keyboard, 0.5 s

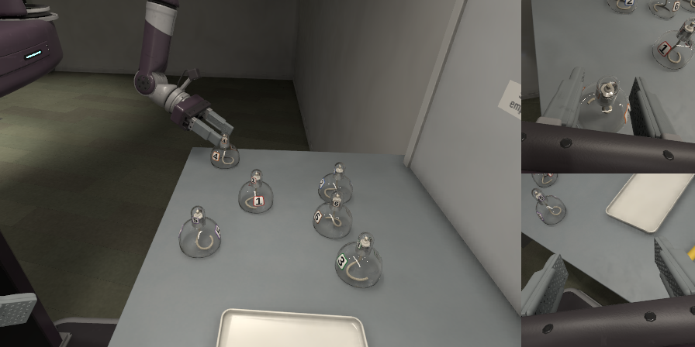R -178 265 127, 60 57 56, 64 8 -77, 94. L -86 343 707, 82 45 -35, -39 0 -92, 50. Camera 423, 2 54 84, 100 -3 0

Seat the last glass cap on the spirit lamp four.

L> a45 r75 s10
